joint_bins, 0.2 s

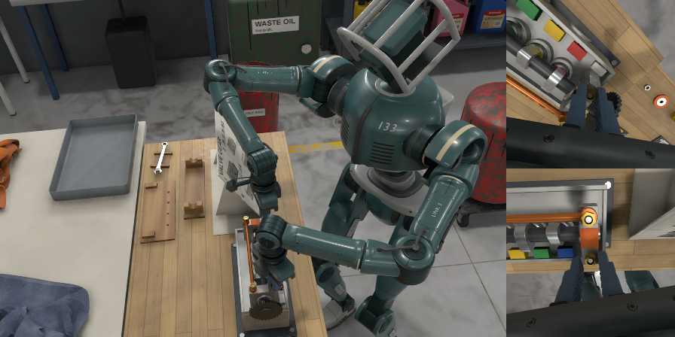R joints 105 34 -112 115 -84 73 101, 388 -108 178, 0 0 -100, -38 -92 0, 21. L joints 83 22 -84 80 -96 92 -126, 513 78 176, -2 -1 -100, 8 100 -1, 12. Torso joints 433. Base. Camera 968 645 1257, -43 -59 -68, -78 63 -5

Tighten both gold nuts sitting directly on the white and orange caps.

124 129 133 128 125 132 44 48 129 128 126 127 130 127 48 0 128 128 128 128
